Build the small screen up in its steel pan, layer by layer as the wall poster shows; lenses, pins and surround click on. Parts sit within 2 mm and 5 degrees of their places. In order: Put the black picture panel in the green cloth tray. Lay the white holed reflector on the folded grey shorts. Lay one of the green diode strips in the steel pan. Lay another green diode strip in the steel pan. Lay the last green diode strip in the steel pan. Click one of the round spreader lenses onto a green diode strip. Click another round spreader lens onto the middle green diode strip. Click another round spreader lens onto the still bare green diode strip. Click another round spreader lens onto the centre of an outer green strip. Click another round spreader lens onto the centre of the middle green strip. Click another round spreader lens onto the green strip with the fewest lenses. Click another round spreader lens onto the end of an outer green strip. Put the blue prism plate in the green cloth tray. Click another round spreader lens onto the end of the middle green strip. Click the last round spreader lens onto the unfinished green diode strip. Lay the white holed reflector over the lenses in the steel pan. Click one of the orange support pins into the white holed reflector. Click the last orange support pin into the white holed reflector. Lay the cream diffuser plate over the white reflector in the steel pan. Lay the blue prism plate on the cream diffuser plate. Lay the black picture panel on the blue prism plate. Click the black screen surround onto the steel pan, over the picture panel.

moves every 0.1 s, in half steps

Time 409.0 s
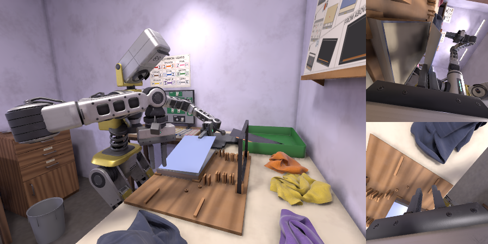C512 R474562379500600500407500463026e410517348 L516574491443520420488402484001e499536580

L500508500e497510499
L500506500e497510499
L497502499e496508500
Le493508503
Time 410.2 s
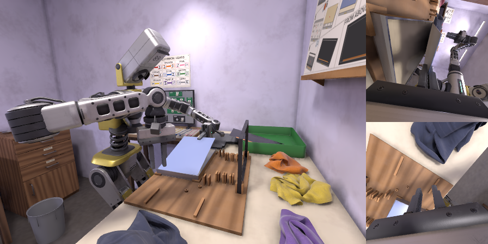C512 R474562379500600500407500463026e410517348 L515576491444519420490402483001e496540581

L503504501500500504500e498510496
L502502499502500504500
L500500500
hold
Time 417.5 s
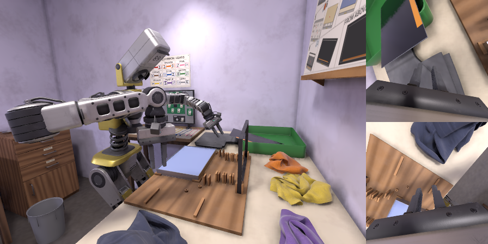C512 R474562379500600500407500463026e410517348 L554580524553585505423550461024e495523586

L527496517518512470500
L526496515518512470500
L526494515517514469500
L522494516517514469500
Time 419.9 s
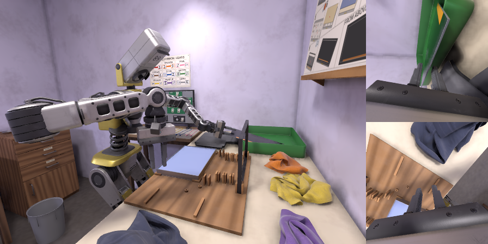C512 R474562379500600500407500463026e410517348 L579578533597524504475596510024e493531586

L520504500
L512502501
hold
hold
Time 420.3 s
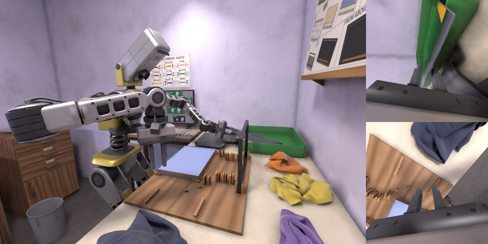C512 R474562379500600500407500463026e410517348 L582578533597524504475596510024e494532585

L499500498500500500476
hold
hold
hold
hold
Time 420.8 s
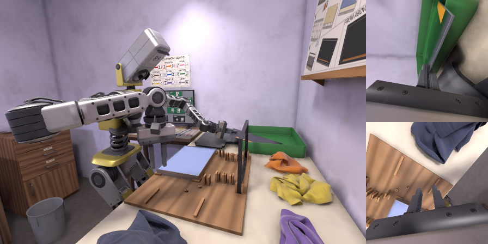C512 R474562379500600500407500463026e410517348 L582578533597524504476596510002e495532585

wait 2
L500496500
L500490500
L500480500
L500472500e498484505
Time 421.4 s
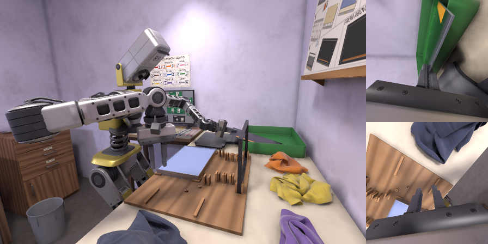C512 R474562379500600500407500463026e410517348 L581576533596526504474596510002e494531586

L500470500
L500474500498500495500
L501486502
L500492500498500495500
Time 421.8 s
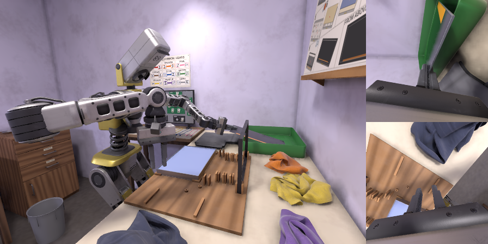C512 R474562379500600500407500463026e410517348 L582572533597525504475596510002e494528587

hold
hold
L495486509498502495500
L489472520496504491500
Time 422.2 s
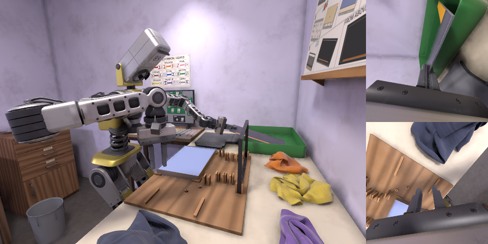C512 R474562379500600500407500463026e410517348 L581571534597524502476597509002e493528587

L479448537496508486500
L472432545496512482500
L464416546496516480500
L456412539496520482500
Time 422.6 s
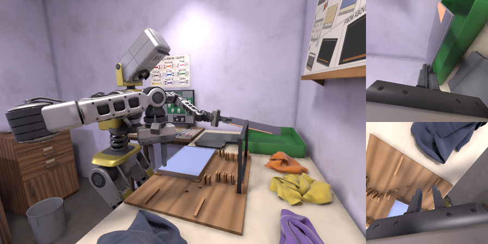C512 R474562379500600500407500463026e410517348 L574556543599513490488599509002e478522597

L452412525499524483500
L451414513499528483500
L451420497499530483500e416480517
L450430485502530484500e426494511
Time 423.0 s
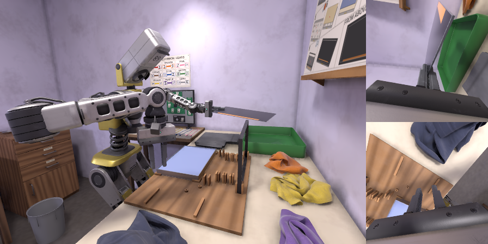C512 R474562379500600500407500463026e410517348 L563539544595503468500599511002e458514602

L449442472503532488500e437506506
L452452466502532490500e447520504
Re500504500 L461466467500524491500e463532501
Re500500500 L472478471499518494500e478538499
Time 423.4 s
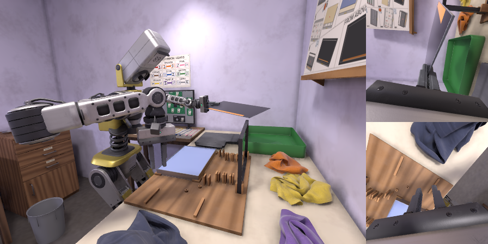C512 R474562379500600500407500463026e410517348 L554531538586500448508599514002e446518603

L481482476500514496500e484530498
L482486479500512496500e496494500
L473486468499518494500e504446498
L459486446500530496500e513428499
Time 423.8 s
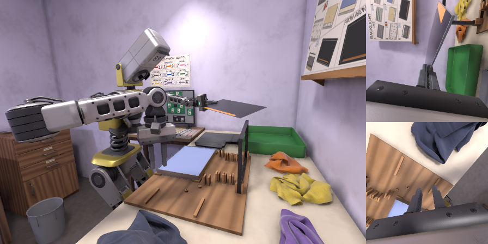C512 R474562379500600500407500463026e410517348 L548528531578500437513598515002e445516603

L453490431504536498500e518442496
L454494430504536498500e524460496
L454504430504534498500e529476496
L456512430503534501500e536488497
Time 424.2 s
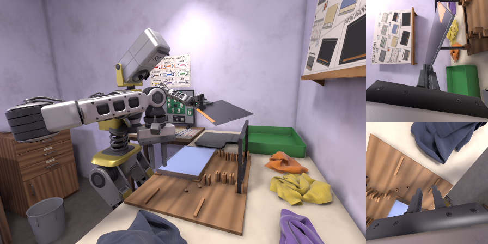C512 R474562379500600500407500463026e410517348 L538529516558504419517597517002e450505602

L457522427503534501500e545500498
L458534429503534503500e553510496
L459546431502534505500e562520492
L459556437502534505500e564522492
